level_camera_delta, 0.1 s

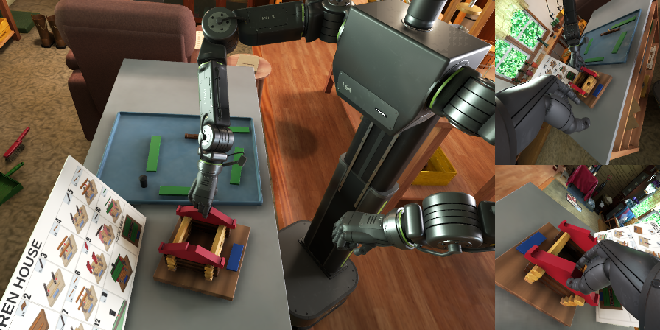R -30 736 519, -1 100 0, -23 0 -97, 7, tips 13 26 105, 13 54 105, 6 38 53, -9 35 47, -18 35 42. L 251 535 319, -3 100 -3, 85 1 -53, 17, tips 12 -18 104, 12 -60 105, 6 -36 62, -8 -34 55, -18 -33 50. Base. Camera 861, 8 72 69, 99 -11 0

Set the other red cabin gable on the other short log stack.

R500501500500500500503t500497500i500503500m500500500r500499500l500500500 L500500500500500500499t500500500i500500500m500500499r500500499l500500500 B500500500
